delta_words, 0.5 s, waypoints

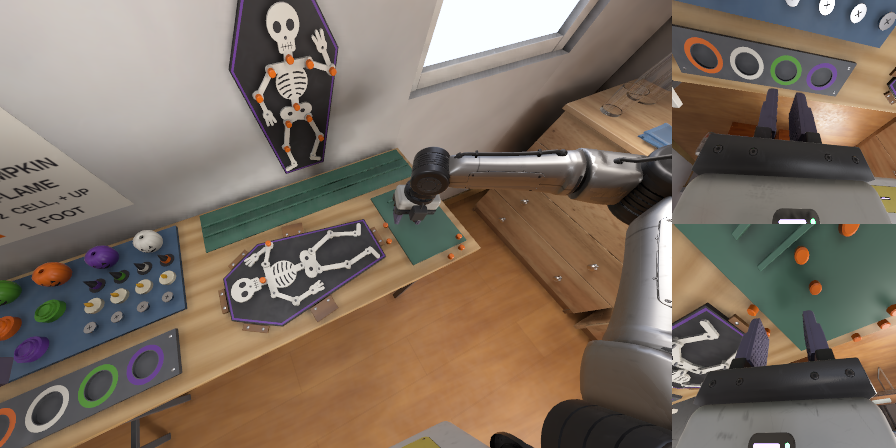R 191 517 315, 0 100 0, 100 0 -1, 44. L -519 401 -34, 0 100 0, 91 0 41, 18. Camera 580, 0 87 49, 100 0 0

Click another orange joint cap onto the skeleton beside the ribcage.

R right 44 down 10 away 20 tipaway 0 L right 0 tipaway 0
